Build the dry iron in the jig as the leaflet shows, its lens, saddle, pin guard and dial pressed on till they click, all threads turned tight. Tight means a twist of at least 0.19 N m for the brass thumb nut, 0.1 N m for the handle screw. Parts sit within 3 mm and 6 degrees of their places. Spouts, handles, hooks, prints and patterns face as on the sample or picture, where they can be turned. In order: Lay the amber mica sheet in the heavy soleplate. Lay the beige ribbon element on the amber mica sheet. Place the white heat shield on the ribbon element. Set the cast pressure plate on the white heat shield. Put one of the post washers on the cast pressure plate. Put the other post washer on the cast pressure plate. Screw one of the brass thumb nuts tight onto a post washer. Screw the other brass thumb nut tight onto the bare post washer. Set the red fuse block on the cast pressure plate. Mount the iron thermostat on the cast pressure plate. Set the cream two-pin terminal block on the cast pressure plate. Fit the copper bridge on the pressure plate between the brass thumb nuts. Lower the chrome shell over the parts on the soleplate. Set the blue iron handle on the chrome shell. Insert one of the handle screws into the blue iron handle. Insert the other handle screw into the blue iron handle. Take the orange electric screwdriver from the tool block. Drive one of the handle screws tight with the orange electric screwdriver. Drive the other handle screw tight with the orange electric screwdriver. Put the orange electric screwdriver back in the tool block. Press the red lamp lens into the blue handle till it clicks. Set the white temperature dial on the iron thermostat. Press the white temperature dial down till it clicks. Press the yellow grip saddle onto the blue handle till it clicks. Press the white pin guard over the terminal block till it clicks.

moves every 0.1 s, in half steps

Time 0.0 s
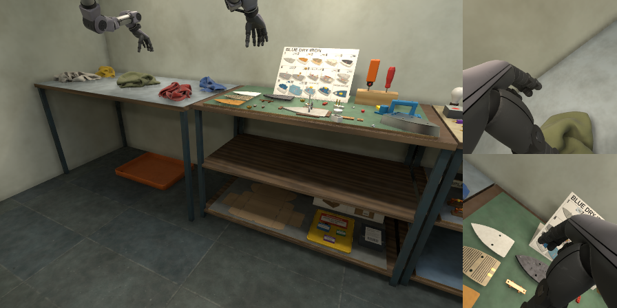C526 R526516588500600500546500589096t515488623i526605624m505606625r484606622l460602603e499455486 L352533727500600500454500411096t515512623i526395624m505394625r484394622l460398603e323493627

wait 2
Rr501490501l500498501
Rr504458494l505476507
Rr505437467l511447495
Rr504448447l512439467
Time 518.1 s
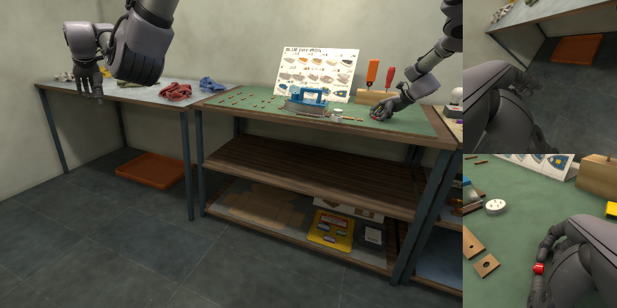C526 R659590524448585494503509600009t515529608i522563609m505543574r489540566l473538560e662492448 L389555467500600500547500412096t515512623i526395624m505394625r484394622l460398603e454515386

Rt500503500i500495500
Rt500502500i500495500
Rt500502500i500495500
Rt500500499i500499499l500500499
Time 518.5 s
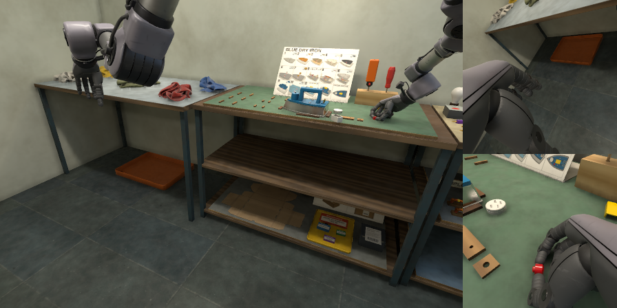C526 R659590524448585494503509600004t516532609i522558610m505543574r489540566l473538560e662492448 L389555467500600500547500412096t515512623i526395624m505394625r484394622l460398603e454515386

Ri500499498m500500498r500500498l500500498
R500500500t500503499i500497498m500500497r500500497l500500497
R500496500m500500497
R500492500m500500497r500500497l500500498
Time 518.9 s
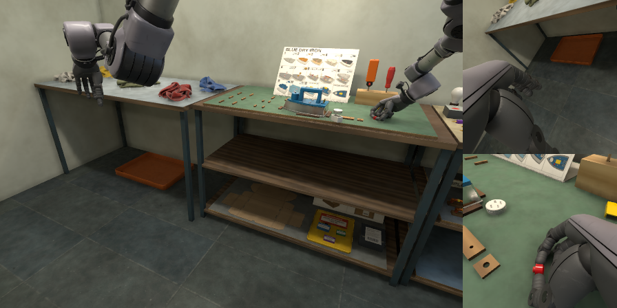C526 R659590524448585494503509600003t515532608i522557609m505543571r489540563l473538557e662492448 L389555467500600500547500412096t515512623i526395624m505394625r484394622l460398603e454515386

R500492500m500500497r500501498l500501498
Rr500501498
R500498500
hold
hold
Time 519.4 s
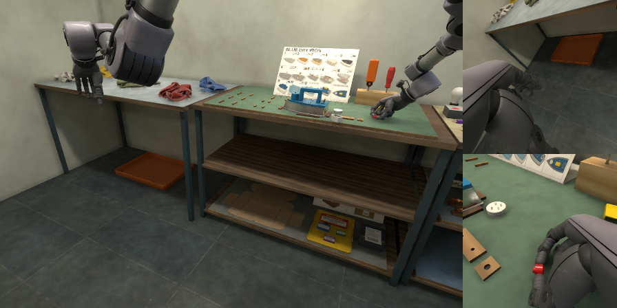C526 R659588524448585494503509600003t515532608i522557609m505543568r489541561l473539555e663491448 L389555467500600500547500412096t515512623i526395624m505394625r484394622l460398603e454515386

hold
R501500498500500492500
R501500498503500482500
R501498498505500474500
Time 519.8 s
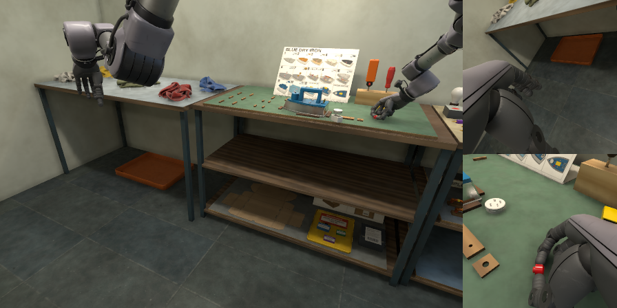C526 R660588524454589494503508600003t515532608i522557609m505543568r489541561l473539555e665489446 L389555467500600500547500412096t515512623i526395624m505394625r484394622l460398603e454515386

R498498499505500474500
R496498499505500476500
R496498501506500481500
R498498501505500483500
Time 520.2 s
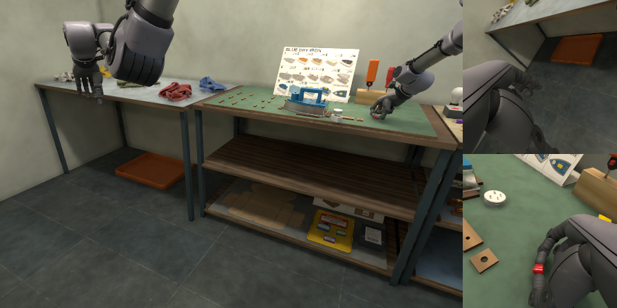C526 R660588524471596498504504600003t515532608i522557609m505543568r489541561l473539555e668488440 L389555467500600500547500412096t515512623i526395624m505394625r484394622l460398603e454515386

R498498501505500485500
R498500501505500483500
R498500501504500480500
R498500499505500476500
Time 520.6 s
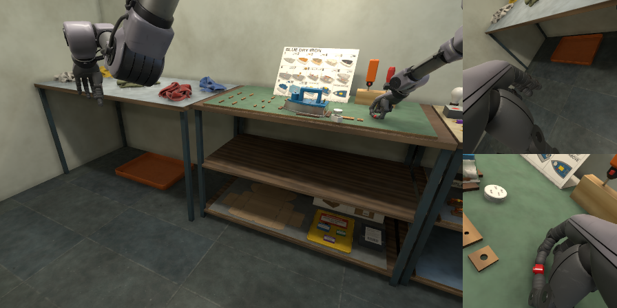C526 R660588524484599500504501600003t515532608i522557609m505543568r489541561l473539555e666492434 L389555467500600500547500412096t515512623i526395624m505394625r484394622l460398603e454515386

R498498499505500474500
R498498499507500471500
R498500501508500467500
R498500501508498465500
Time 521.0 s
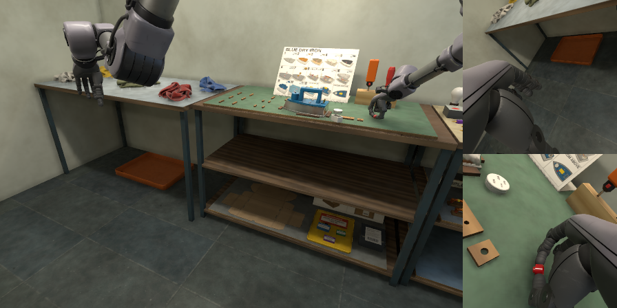C526 R660588524506600504504496600003t515532608i522557609m505543568r489541561l473539555e664497430 L389555467500600500547500412096t515512623i526395624m505394625r484394622l460398603e454515386

R498500501508498465500
R498498499508498465500
R498500499507498462500
R498500499507498462500
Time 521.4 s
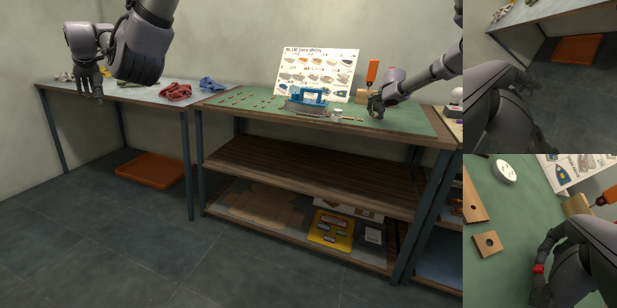C526 R661587524531595509500490600003t515532608i522557609m505543568r488541561l473539555e659502427 L389555467500600500547500412096t515512623i526395624m505394625r484394622l460398603e454515386

R498500501507498462500
R498500499506498464500
R498502501506498464500
R498502499504498464500
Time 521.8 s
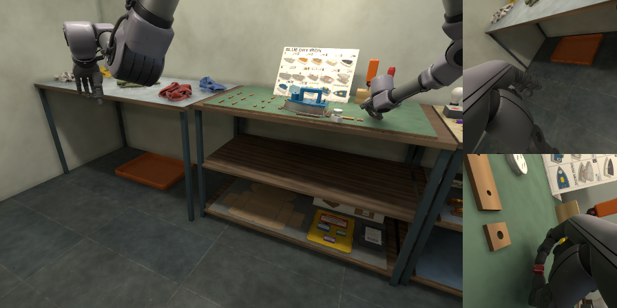C526 R661587525555583514496486599003t515532608i522557609m505543568r489541561l473539555e652509425 L389555467500600500547500412096t515512623i526395624m505394625r484394622l460398603e454515386

R496502499505498462500
R498502499506498464500
R498504499506496464500t502503498
R498504501505496468500
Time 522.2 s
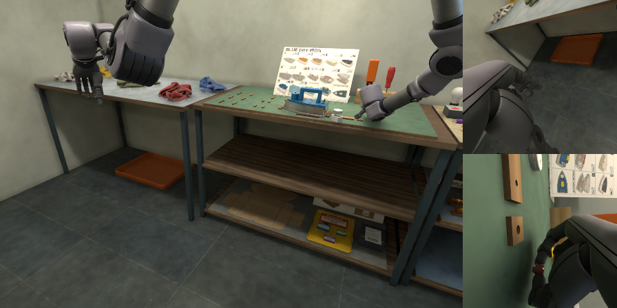C526 R662587525572567517491485598003t515532608i522557609m505543568r489541561l473539555e644515425 L389555467500600500547500412096t515512623i526395624m505394625r484394622l460398603e454515386

R498504499503498476500
R500500500501500488500
R500500500
hold
hold
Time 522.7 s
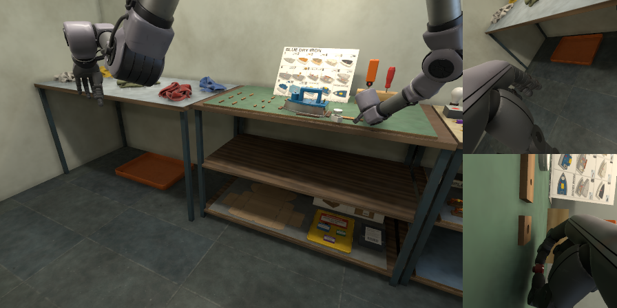C526 R661587525579559518489484598003t516532608i522557609m505543568r489541561l473539555e640517426 L389555467500600500547500412096t515512623i526395624m505394625r484394622l460398603e454515386

R500502500
R500504500t500503500
R500504500
R500504500t500502500
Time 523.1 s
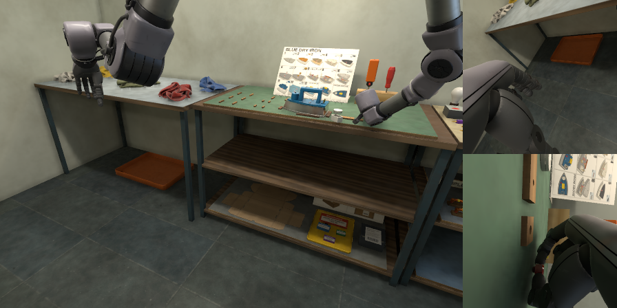C526 R661587525579559518489484598003t516532608i522557610m505543568r489541561l473539555e640517426 L389555467500600500547500412096t515512623i526395624m505394625r484394622l460398603e454515386

Rt500501500i500499500
Rt501500499i500501500
Rt501499499
Rt501499499
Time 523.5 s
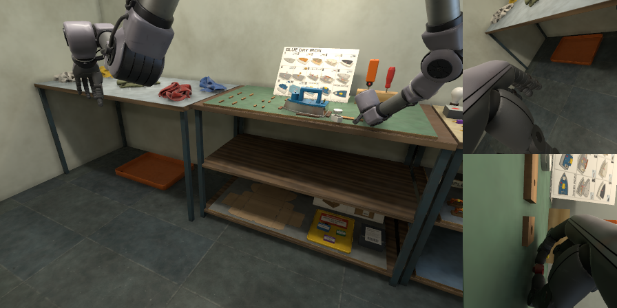C526 R661588525579559518489484598005t516531608i522558610m505543568r488541561l473539555e640518426 L389555467500600500547500412096t515512623i526395624m505394625r484394622l460398603e454515386

Rt500498500i500501500
Rt500496500i500504500
Rt500494500i501508500m500500502r500500502l500500501
Rt500496501m500500504r500499503l500499503
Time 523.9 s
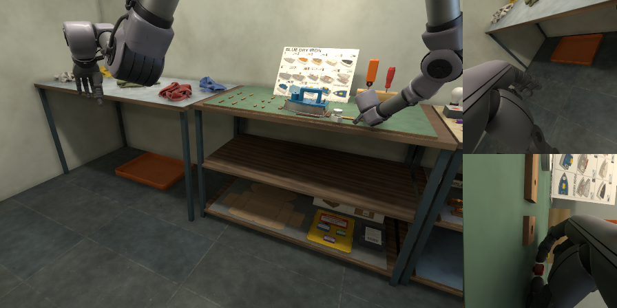C526 R661588525579559518489484598012t516526608i522564610m505543569r489541562l473539556e640518426 L389555467500600500547500412096t515512623i526395624m505394625r484394622l460398603e454515386

Rt499499501m500500504r500499504
Ri500501500m500500503l500499503
R500494500m500500502r500500502
R500490500t500501500
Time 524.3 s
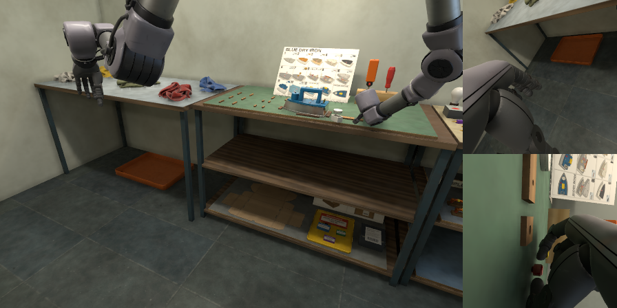C526 R661587525579559518489484598013t515526609i523566610m505543573r489540565l473537559e640517426 L389555467500600500547500412096t515512623i526395624m505394625r484394622l460398603e454515386

R502488501m500500501r500500501
R500488500
R500488500
R500492500
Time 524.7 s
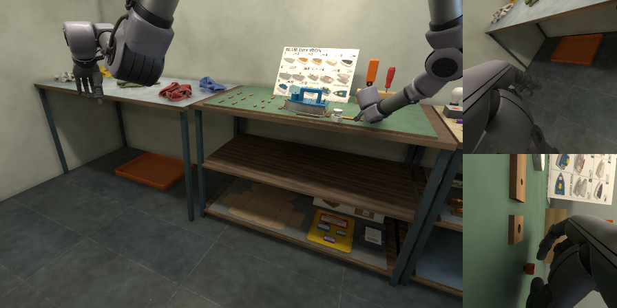C526 R662585525579559518489484598013t515527609i523566610m505543574r489540566l473537559e642517425 L389555467500600500547500412096t515512623i526395624m505394625r484394622l460398603e454515386

R500496500
hold
hold
R501494498503504505500t500501500i500499500
R499488498507510512500t500502499i500497499m500500499r500500499
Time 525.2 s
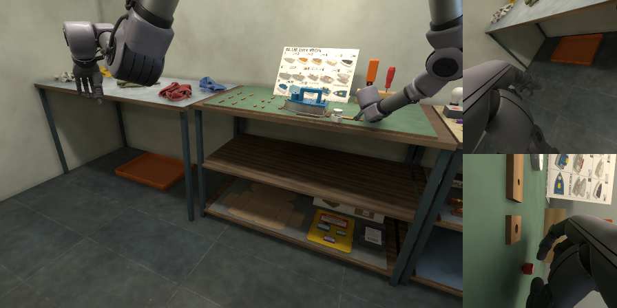C526 R662584525578560518490484598013t515527609i523566610m505543574r489540566l473537559e642516425 L389555467500600500547500412096t515512623i526395624m505394625r484394622l460398603e454515386

R499488498514518525500t500501500i500499500m500500501r500500501
R499492498520528537500r500500501
R501494496524534545500m500500501
R501496496525538549500
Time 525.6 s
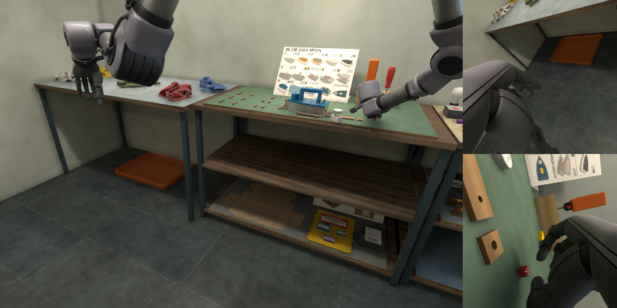C526 R661583524564575514514471595011t515528609i523565610m505543575r489540567l473537559e644515424 L389555467500600500547500412096t515512623i526395624m505394625r484394622l460398603e454515386

R502498494525540549500r500500499
R501498496527544552500
R502498494525544551500
R504498495523544549500
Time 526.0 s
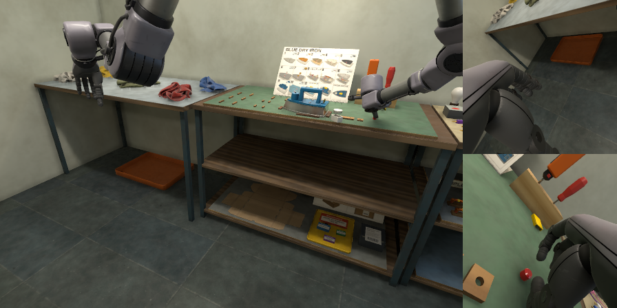C526 R660583523537592515553466578011t515528609i523565610m505543575r489540566l473537559e647513424 L389555467500600500547500412096t515512623i526395624m505394625r484394622l460398603e454515386

R504500495522546546500
R502500494522548546500
R500502494520546545500
R502502492519544543500
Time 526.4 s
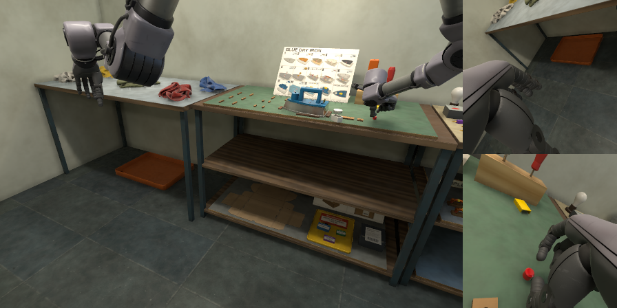C526 R659583522511597522584479550011t515528609i523565610m505543575r489540566l473537559e651510425 L389555467500600500547500412096t515512623i526395624m505394625r484394622l460398603e453515386

R502502494514540537500
R500502494510536530500
R497502495509530526500
R499500496507522519500
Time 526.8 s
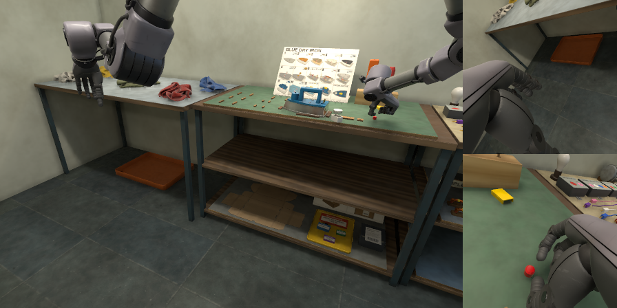C526 R659584521495595531597497525011t515528609i523565610m505543575r489540566l473537559e654508425 L389555467500600500547500412096t515512623i526395624m505394625r484394622l460398603e454515386

R501500498502514513500
R500500500502508507500
R500500500501504502500
R499502498499502502500
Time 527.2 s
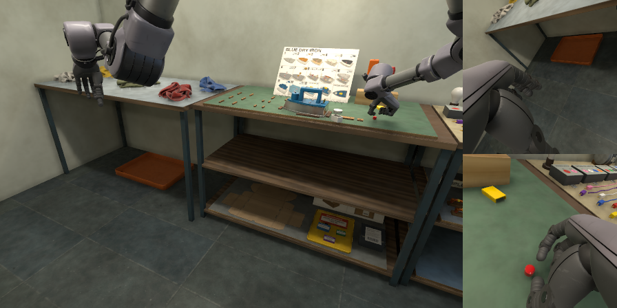C526 R659584521491594534598503518011t515528609i523565610m505543575r489540566l473537559e655507426 L389555467500600500547500412096t515512623i526395624m505394625r484394622l460398603e454515386

hold
hold
hold
R503506511
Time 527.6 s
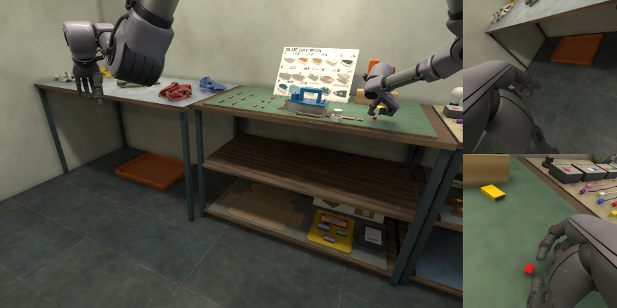C526 R658584520491594533598504517011t515528609i523565610m505543575r489540566l473537559e655507426 L389555467500600500547500412096t515512623i526395624m505394625r484394622l460398603e454515386

R506512523
R504516522
R501516511
R500514500501500498500
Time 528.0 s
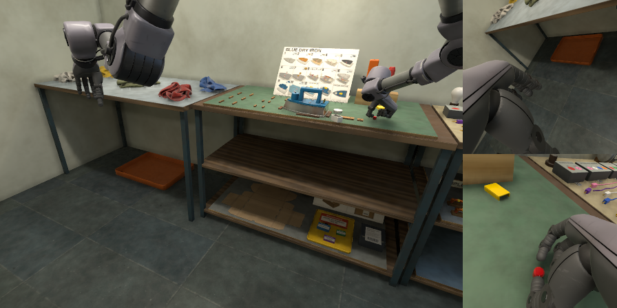C526 R659587524491594533598504517011t515528609i523565610m505543575r489540566l473537559e651509429 L389555467500600500547500412096t515512623i526395624m505394625r484394622l460398603e454515386

R500510500
R500508500
R500506500
R500506500
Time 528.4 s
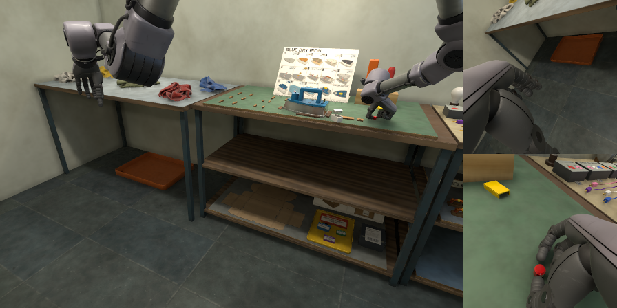C526 R659589524491594533598503517011t515528609i523565610m505543575r489540566l473537559e649511429 L389555467500600500547500412096t515512623i526395624m505394625r484394622l460398603e454515386

hold
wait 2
R501500498
Rt500502500i500498500
R501500498t500505500i499495500
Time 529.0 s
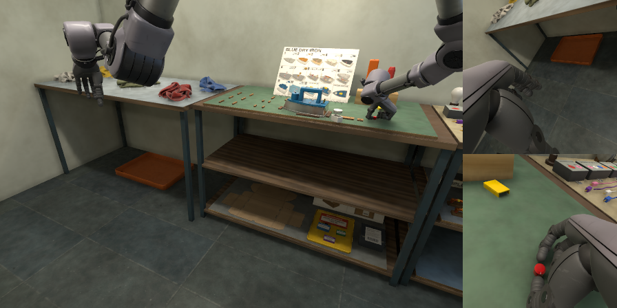C526 R659589524491594533598503517010t515528609i522565610m505543575r489540566l473537559e649511429 L389555467500600500547500412096t515512623i526395624m505394625r484394622l460398603e454515386

hold
Ri499495500
Rt500502500i499495500
Rt500498500i500499500
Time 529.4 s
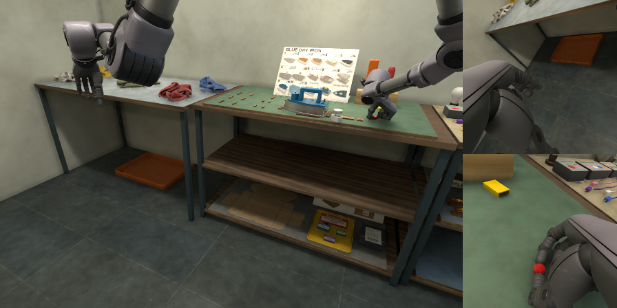C526 R659589524491594533598503517004t515533609i522560610m505543575r489540566l473537559e649511429 L389555467500600500547500412096t515512623i526395624m505394625r484394622l460398603e454515386

Rt501500498i500498498m500500498r500500499l500500499
Ri500499498m500500497r500500497l500500498
Rt501504499i500497499m500500497
R500496500t500503500m500500497r500500497l500500498
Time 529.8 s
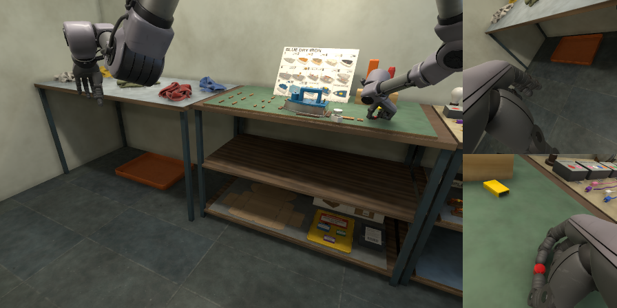C526 R659589524491594533598503517004t516532608i522558609m505543572r489540563l473537557e649511429 L389555467500600500547500412096t515512623i526395624m505394625r484394622l460398603e454515386

R500492500m500500497r500501498l500501498
R502490501r500501498
R502490501m500500498
R500490500l500500499
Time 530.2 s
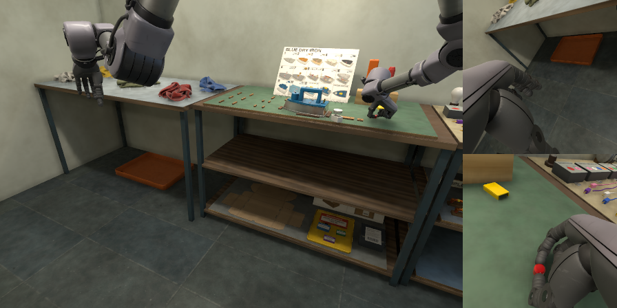C526 R660587524491594533598503517003t515532608i522558610m505543569r489541561l473538556e651510428 L389555467500600500547500412096t515512623i526395624m505394625r484394622l460398603e454515386

hold
R500496500
hold
hold
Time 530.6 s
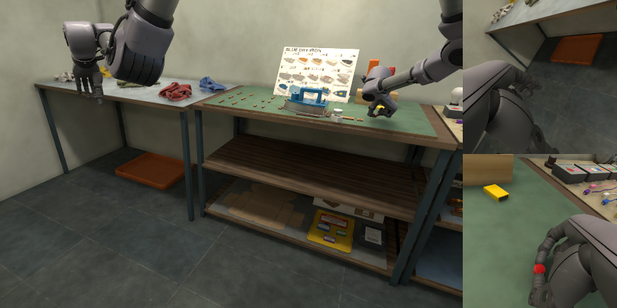C526 R660586524491594533598503517003t515532608i522558610m505543568r489541561l473538555e651509428 L389555467500600500547500412096t515512623i526395624m505394625r484394622l460398603e454515386

hold
R481490501500510500500
R461480499500520500500
R437472500500530500500
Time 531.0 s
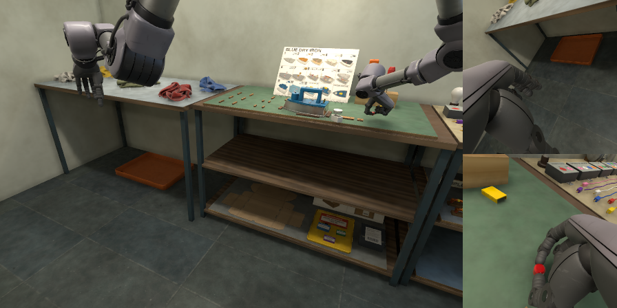C526 R655583524495594534600503508003t515532608i522558610m505543568r489541561l473538555e649511429 L389555467500600500547500412096t515512623i526395624m505394625r484394622l460398603e454515386

R427470500500534500500
R421466500500538500500
R418466501500538500500
R413466504500538500500
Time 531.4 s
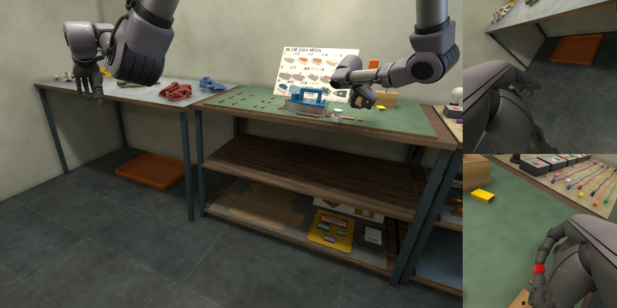C526 R638576524504594535598503481003t515532608i522558610m505543568r489541561l473538555e635520433 L389555467500600500547500412096t515512623i526395624m505394625r484394622l460398603e454515386

R410470509498536499500
R403474517498532499500
R398480527500526500500
R396488534500518500500
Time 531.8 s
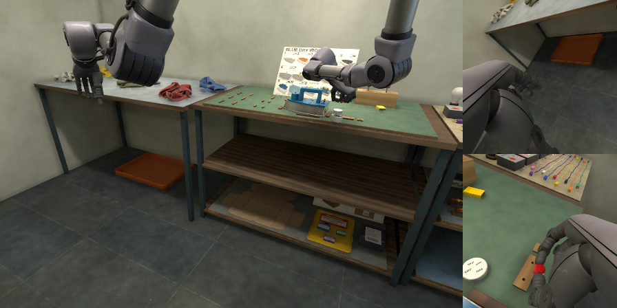C526 R618571528511594533592503460003t515532608i522558610m505543568r489541561l473538555e612525442 L389555467500600500547500412096t515512623i526395624m505394625r484394622l460398603e454515386

R396496541500510500500
R397500545
R403504547
R412506545
